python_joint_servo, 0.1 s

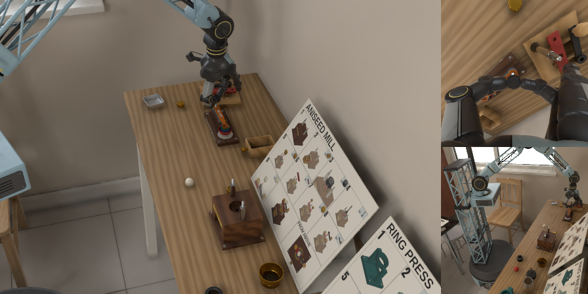R joints -10 52 -10 83 14 44 -32, 846 52 75, 4 3 -100, 90 43 5, 22, tips 0 -25 157, 30 103 173, 0 20 159, -30 96 176. Torso joints 570. Camera -75 -1192 1156, 46 61 -64, 80 -59 1
arm.servo_j([-0.167, 0.908, -0.174, 1.451, 0.237, 0.760, -0.553])
arm.gripper.move(0.022)
arm.move_thumb(0.000, -0.025, 0.157)
arm.move_index(0.030, 0.103, 0.173)
arm.move_middle(0.000, 0.020, 0.159)
arm.move_ring(-0.030, 0.096, 0.176)
torso.move(0.570)

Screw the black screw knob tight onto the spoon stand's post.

arm.servo_j([-0.168, 0.910, -0.174, 1.461, 0.236, 0.742, -0.555])
arm.gripper.move(0.008)
arm.move_thumb(0.000, -0.020, 0.155)
arm.move_index(0.030, 0.108, 0.170)
arm.move_middle(0.000, 0.012, 0.156)
